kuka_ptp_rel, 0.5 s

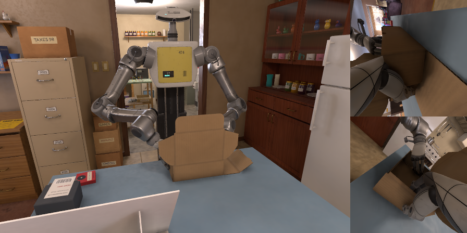R joints 32 35 -42 97 72 -62 -51, 600 -110 39, 14 7 -99, -1 100 7, 17, tips 17 38 132, 25 71 135, 7 71 135, -11 71 131. L joints 12 30 -44 104 18 -32 -52, 612 114 22, 78 4 -62, -4 100 2, 0, tips 16 -38 134, 25 -50 135, 6 -52 134, -11 -53 131. Torso joints 839. Base. Camera 1403 -227 542, -94 16 -31, 18 98 -2

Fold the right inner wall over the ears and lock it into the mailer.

R: PTP_REL {A1 0.38, A2 -0.11, A3 -0.74, A4 0.08, A5 -1.37, A6 -0.47, A7 1.04}
R: GRIP(0.0)
R: SET_thumb({thumb_x 0.6, thumb_y 4.9, thumb_z -2.3})
R: SET_index({index_x -0.9, index_y -4.2, index_z -1.2})
R: SET_middle({middle_x -0.6, middle_y -2.8, middle_z -1.7})
R: SET_ring({ring_x 0.0, ring_y -4.5, ring_z -0.5})
L: PTP_REL {A1 0.09, A2 0.16, A3 -0.15, A4 -0.25, A5 0.19, A6 0.58, A7 -0.25}
